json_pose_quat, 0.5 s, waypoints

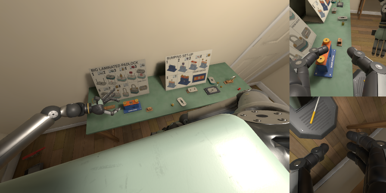R 180 -115 826, -5 47 -88, 51 77 38, 34, tips 0 -27 145, 23 24 146, 0 25 146, -23 25 146. L 429 66 1052, 4 -94 -34, -100 -3 -3, 36, tips 0 28 145, 23 -103 129, 0 -26 146, -23 -98 133. Base. Head -16 58. Camera 119 -20 1600, 50 -15 -85, -28 -96 0
{"right": {"position": [0.180, -0.115, 0.826], "rotation": [0.090, -0.253, -0.936, -0.229], "gripper": 0.034, "thumb": [0.000, -0.027, 0.145], "index": [0.023, 0.024, 0.146], "middle": [0.000, 0.025, 0.146], "ring": [-0.023, 0.025, 0.146]}, "left": {"position": [0.429, 0.066, 1.052], "rotation": [0.390, 0.581, -0.576, 0.423], "gripper": 0.036, "thumb": [0.000, 0.028, 0.145], "index": [0.023, -0.103, 0.129], "middle": [0.000, -0.026, 0.146], "ring": [-0.023, -0.098, 0.133]}, "base": [0.000, 0.000, 0.000], "head": [-0.286, 1.021]}

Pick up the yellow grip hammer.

{"right": {"position": [0.138, -0.112, 0.730], "rotation": [0.027, 0.166, -0.977, -0.133], "thumb": [0.000, -0.027, 0.146], "index": [0.023, 0.025, 0.146]}, "left": {"position": [0.428, 0.067, 1.052], "thumb": [0.000, 0.027, 0.145], "ring": [-0.023, -0.102, 0.129]}, "head": [-0.284, 1.019]}
